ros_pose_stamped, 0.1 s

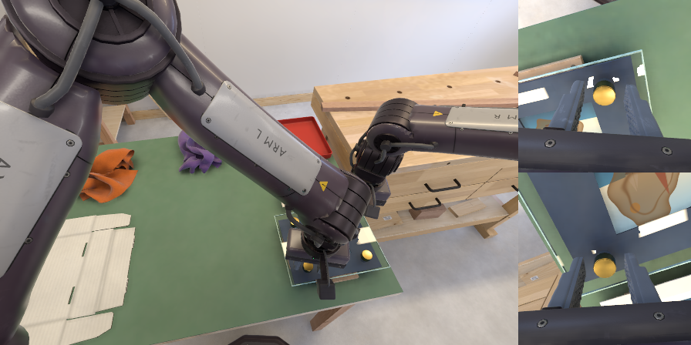R 461 -214 58, 0 0 -100, 7 100 0, 40. L 322 -101 58, 0 0 -100, 13 99 0, 40. Base. Head 2 50. Camera 133 0 602, 64 2 -77, 4 -100 0
right_pose: {position: {x: 0.4613, y: -0.2142, z: 0.0584}, orientation: {x: -0.035, y: -0.999, z: -0.001, w: 0.003}}
right_gripper: {position: 0.0396}
left_pose: {position: {x: 0.3219, y: -0.1008, z: 0.0584}, orientation: {x: -0.065, y: -0.998, z: 0.000, w: 0.002}}
left_gripper: {position: 0.0401}
base: {forward: 0.0000, left: 0.0000, turn_left: 0.000}
head: {pan: 0.036, tilt: 0.872}

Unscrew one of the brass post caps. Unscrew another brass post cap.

right_pose: {position: {x: 0.4615, y: -0.2141, z: 0.0580}, orientation: {x: -0.035, y: -0.999, z: 0.000, w: 0.003}}
left_pose: {position: {x: 0.3225, y: -0.1008, z: 0.0583}, orientation: {x: -0.062, y: -0.998, z: 0.000, w: 0.002}}
base: {forward: -0.0002, left: 0.0000, turn_left: 0.000}
